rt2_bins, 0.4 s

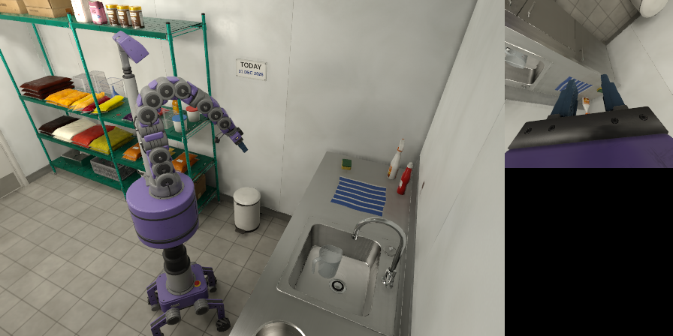R 463 42 574, 49 4 -87, -9 100 0, 42. Base. Camera 13 -1299 1425, 29 77 -57, 94 -35 0

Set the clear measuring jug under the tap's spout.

0 129 128 128 128 128 128 140 206 88 81
